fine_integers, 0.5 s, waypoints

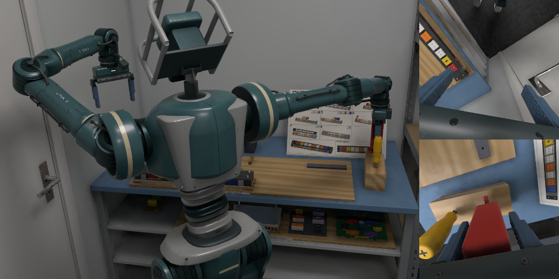R 81 -809 165, 0 0 -100, 69 -73 0, 62. L 404 104 417, 0 0 -100, 0 100 0, 110. Base. Camera -1005 506 836, 82 -44 -38, -49 -87 -6
8120,-80904,16486,29186,11582,-83,6218,40381,10358,41746,6,-31414,16,11000,0,0,0

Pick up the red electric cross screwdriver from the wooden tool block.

8174,-80892,16056,29170,11591,-72,1243,40381,10356,41741,7,-31415,7,11000,0,25,1
